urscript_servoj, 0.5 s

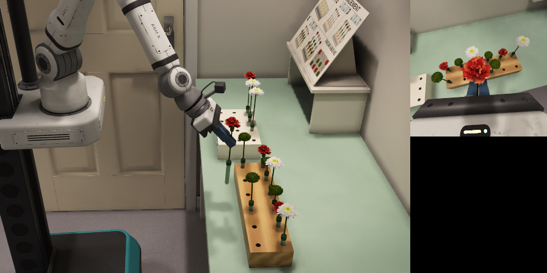R joints 42 28 118 -78 -19 55, 546 -344 1040, 65 -16 -74, -22 -97 1, 2. Torso joints 582. Base. Camera 346 -1439 1750, 10 84 -53, 99 -11 2
servoj([0.7367, 0.4838, 2.0577, -1.3617, -0.3362, 0.9521])
rq_move(249)
set_torso([0.582])
set_base([0.000, 0.000, 0.0000])

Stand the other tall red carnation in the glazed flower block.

servoj([0.5013, 0.4006, 2.2201, -0.9240, -0.2767, 0.6428])
rq_move(255)
set_base([0.000, 0.000, -0.0001])
